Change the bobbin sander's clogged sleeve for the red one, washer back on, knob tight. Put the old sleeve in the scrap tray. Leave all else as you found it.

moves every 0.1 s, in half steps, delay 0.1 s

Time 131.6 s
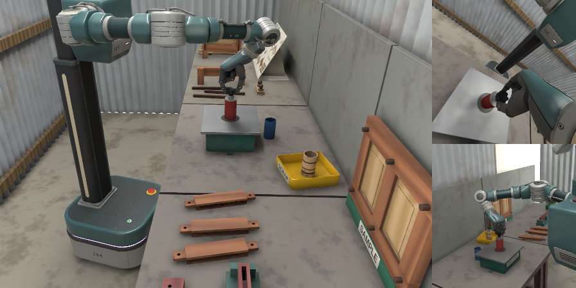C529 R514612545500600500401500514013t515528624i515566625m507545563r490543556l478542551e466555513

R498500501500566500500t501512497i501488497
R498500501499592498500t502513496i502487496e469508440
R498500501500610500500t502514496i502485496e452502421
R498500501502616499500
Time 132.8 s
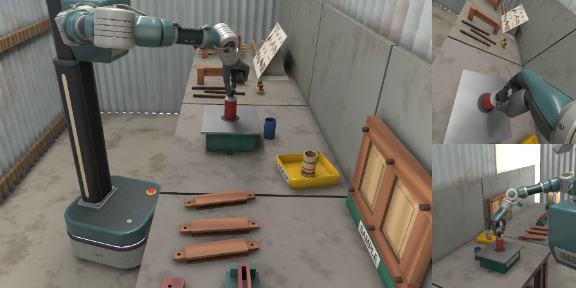C529 R514613545500600500555500583012t515528624i515565625m507545563r490543556l478542551e436542480

R498500504499562498500t501507498i501492498e495410529
R498502504500556500500t501505499i501494499
R498502501500556500500t501506499m500500501r500499500e504448528
R497502502501558502500t501507498i501493498r500499501e505490509
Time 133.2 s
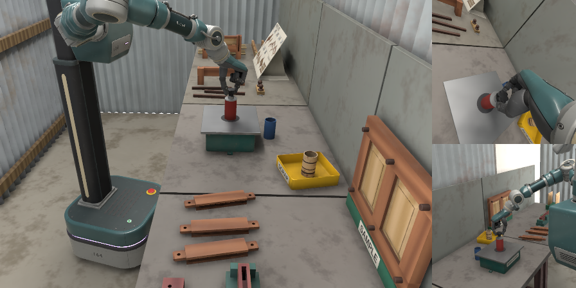C529 R514613545500600500585500553013t515527624i515565625m507545563r490543556l478542551e436526486

R497502502500566500500t501509498i501492498e508528491
R498502501500574500500t502510498i502490497r500501500
R500500503502582499500t502512497i502487496
R500500503500596500500t502513497i502486496m500500499
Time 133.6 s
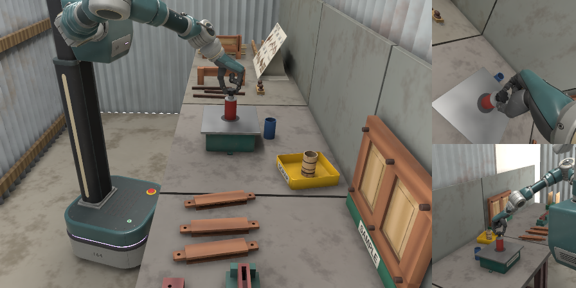C529 R514613545500600500599500510012t515528624i516566625m507545563r490543557l478542551e439530487

R500502503500608500500t502515496i502485496r499500499e562494561
R500502503500616500500
R498502504500618500500e569498583
R498502504500620500500
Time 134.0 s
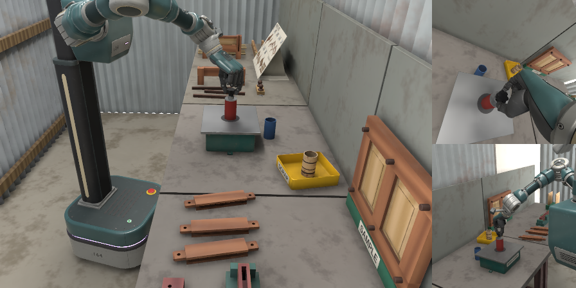C529 R514613545500600500581500441012t514528624i516565625m507545563r490543556l478542551e451529500

R498502504501618502500e561516579
R497502502501618502500
R497502502501618502500
R495502504501618502500e540540555
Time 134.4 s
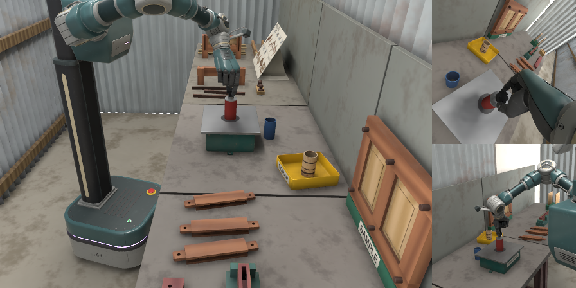C529 R514613545501600500523500403012t514528624i516565625m507545563r489543556l478542551e459531511

R496502505502604503500
R496500505502564503500t504515496
R496498505501526502500
R496496505
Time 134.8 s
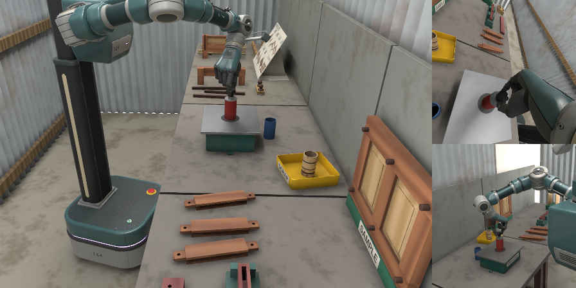C529 R514613545500600499456500410012t514528624i516565625m507545563r489543556l478542551e465537519

R498494504t503512497i501489497
R498492504t502508498i500493498
R497490502t502510498i501491497
Rt502511497i501489496
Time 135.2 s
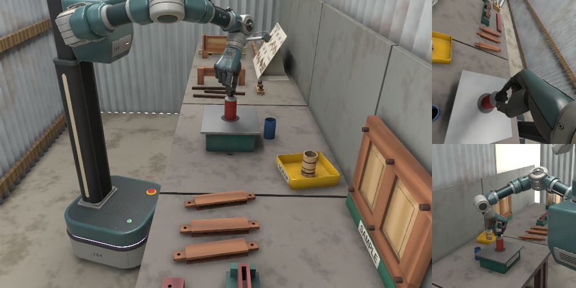C529 R514612545500600499456500410013t516528624i515566625m507545563r489543556l478542551e465537519

Rt502513497i502487496
Rt501515496i502486496
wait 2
R500496503t500510498i501490498
R500498503500498500500t500502499i500498499
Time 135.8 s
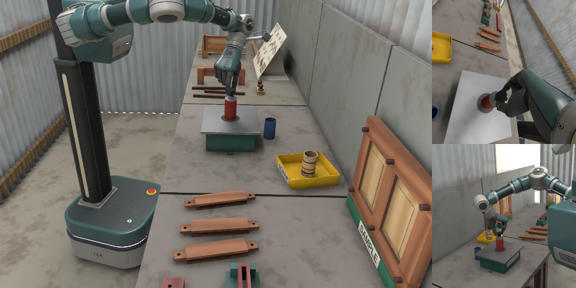C529 R514612545500600500455500410012t517528624i515566625m507545563r489543556l478542551e465537519

Rt500499500i500501500
R497498502500498500500t500498500i500501500
R497500502500496500500t500498500i500501500
R498500501500492500500t500497500i500502500
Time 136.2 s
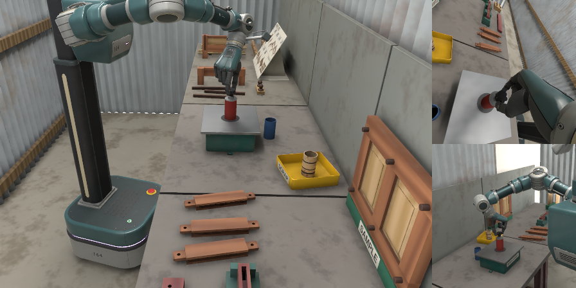C529 R514612545500600500457500410015t517526624i515568626m507545563r489543556l478542551e465537519

R500500503500474500500t500493500i501507500m500499503r500499502l500499501
R500500503500454500500t499493500i500508500m500499507r500500504l501498505
R498500501500426500500m500499508r500499504l500499503e480474475
R498498501500404500500m500500506r501497504l501499505
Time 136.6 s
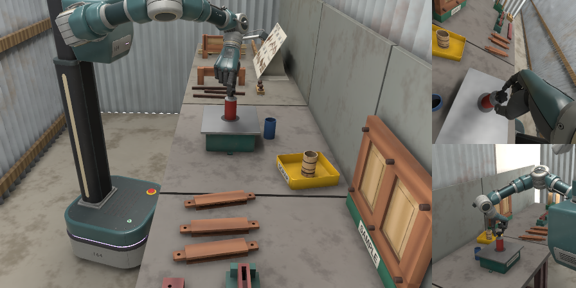C529 R514612546500600500478500402025t516519624i515575626m507543567r490542559l478540554e464536517

R498498501499392498500t499499500m500500505r500498504l501499504e462466451
R500500503499390498500r500499505
R498498501497390500500l500500502
R498498501498388501500l500500501e443494423
